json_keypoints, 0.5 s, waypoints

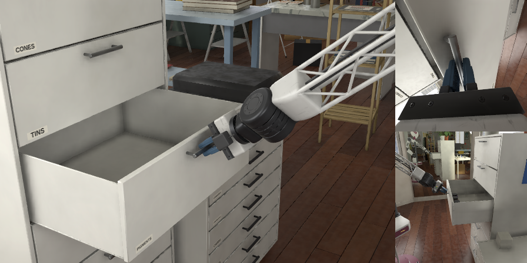R 406 432 298, 59 56 -58, -41 -41 -81, 11. Camera -661 698 791, 90 -20 -38, -22 -97 -1
{"arm": {"points": [335.2, 365.3, 367.8, 412.3, 438.5, 310.1, 399.6, 425.9, 285.2]}}

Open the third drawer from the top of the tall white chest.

{"arm": {"points": [334.0, 366.5, 368.4, 412.7, 443.1, 315.3, 394.3, 425.1, 280.1]}}
